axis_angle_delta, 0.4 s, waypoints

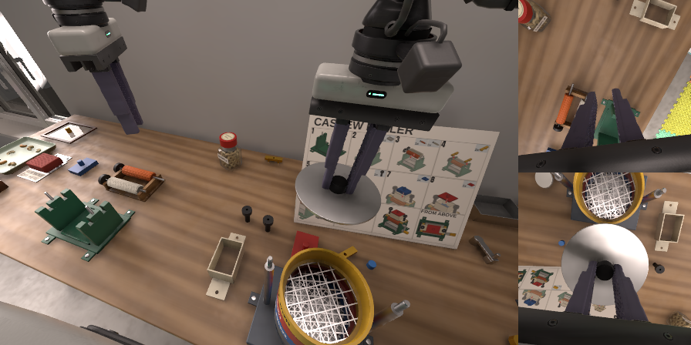R 409 -30 277, 0 0 -100, 1 100 0, 25. L 430 380 303, 0 0 -100, -88 -48 0, 25. Base. Head 17 43. Camera 150 25 515, 70 22 -68, 30 -96 0

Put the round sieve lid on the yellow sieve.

right position: 0.0 -0.1 0.0; gripper: 0.0
left position: 0.0 0.0 0.0
base: -6.0 0.0 0.0
